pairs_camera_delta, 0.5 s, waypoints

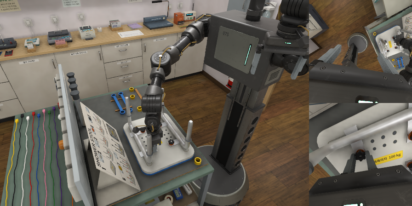R -5 230 1034, 1 79 61, -28 -59 76, 30. L 386 -100 648, 1 79 61, -96 -17 24, 110. Base. Camera 876, -1 -79 -61

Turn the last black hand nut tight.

R: position x=+0 y=+0 z=+0 rotation rx=+0.2 ry=+30.9 rz=+23.8 grip=-8 | L: position x=+1 y=+0 z=+0 | base forward=+0 left=+0 turn_left=+0.0
